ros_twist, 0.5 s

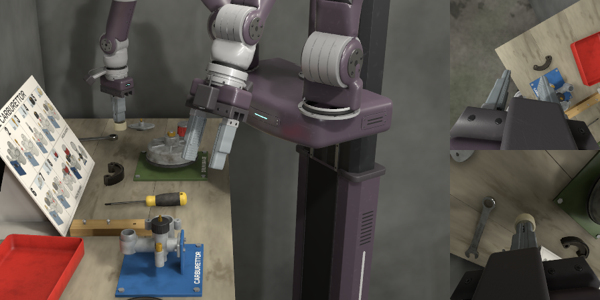R 241 -532 925, -1 -1 -100, -31 95 0, 1. L 442 323 1153, 39 14 -91, 34 -94 0, 49. Base. Camera 935 1192 1583, -48 -79 -39, -85 52 0

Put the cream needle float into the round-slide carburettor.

right_twist: {linear: {x: 0.160, y: 0.175, z: 0.004}, angular: {x: 0.01, y: 0.01, z: 0.62}}
right_gripper: {position: 0.000}
left_twist: {linear: {x: 0.001, y: 0.000, z: 0.000}, angular: {x: 0.00, y: 0.00, z: 0.00}}
left_gripper: {position: 0.049}
cmd_vel: {linear: {x: 0.000, y: 0.000}, angular: {z: 0.000}}
